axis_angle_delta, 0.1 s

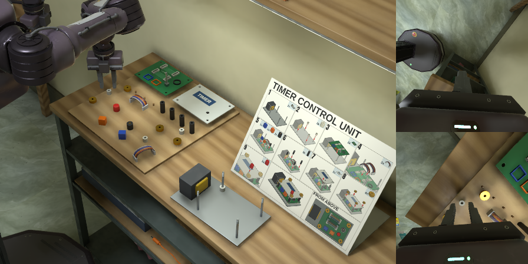R 500 -1 50, 0 0 -100, 61 -79 0, 31. L 454 252 137, 0 -1 -100, 96 29 0, 0. Base. Camera -636 -1239 1307, 59 45 -66, 61 -80 0

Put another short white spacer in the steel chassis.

right position: 0.0 0.0 -0.7; rotation: -0.65 0.74 0.16 0.1
left position: 0.0 0.0 0.0; rotation: 0.99 -0.15 0.00 0.1; gripper: 0.0
base: 0.0 0.0 0.0
